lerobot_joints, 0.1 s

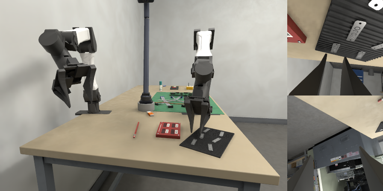R joints 6 5 100 41 57 -34, 444 -189 973, 42 59 -69, -79 62 5, 75. L joints 13 -3 134 10 83 -8, 399 205 859, 59 -27 -76, 41 91 0, 27. Camera 971 70 1096, -98 -8 -19, -8 100 -2
{"right_j1.pos": 5.8, "right_j2.pos": 4.5, "right_j3.pos": 100.3, "right_j4.pos": 41.0, "right_j5.pos": 57.2, "right_j6.pos": -34.4, "right_grip.pos": 100, "left_j1.pos": 13.3, "left_j2.pos": -3.3, "left_j3.pos": 133.9, "left_j4.pos": 9.7, "left_j5.pos": 82.8, "left_j6.pos": -8.2, "left_grip.pos": 36}

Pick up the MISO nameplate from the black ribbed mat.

{"right_j1.pos": 5.8, "right_j2.pos": 4.5, "right_j3.pos": 100.2, "right_j4.pos": 41.0, "right_j5.pos": 57.2, "right_j6.pos": -34.4, "right_grip.pos": 100, "left_j1.pos": 13.3, "left_j2.pos": -1.0, "left_j3.pos": 136.0, "left_j4.pos": 4.3, "left_j5.pos": 82.4, "left_j6.pos": -7.8, "left_grip.pos": 36}
